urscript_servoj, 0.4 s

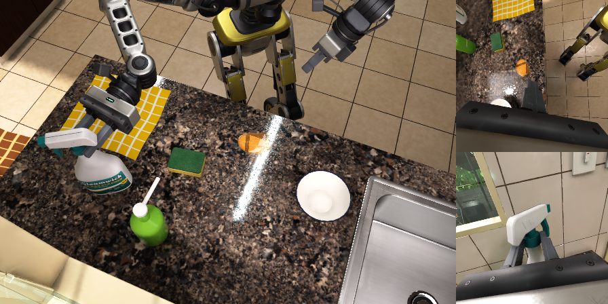R joints -1 121 -6 94 -151 53 -84, 484 -660 306, 60 -80 -6, -80 -60 2, 32. L joints 122 -3 -95 49 141 -90 85, 443 -113 256, -16 -42 -89, -49 82 -30, 0. Torso joints 345. Camera 921 -533 947, -43 19 -88, 39 92 1
servoj([-0.0112, 2.1147, -0.1074, 1.6424, -2.6302, 0.9307, -1.4660]) # right
rq_move(180) # right
servoj([2.1278, -0.0471, -1.6527, 0.8527, 2.4591, -1.5771, 1.4839]) # left
rq_move(255) # left
set_torso([0.345])

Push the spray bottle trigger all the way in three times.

servoj([0.2245, 2.1834, -0.2461, 1.6807, -2.4047, 0.5878, -1.6984]) # right
rq_move(254) # right
servoj([2.0354, -0.0183, -1.5556, 0.8509, 2.4402, -1.4278, 1.6766]) # left
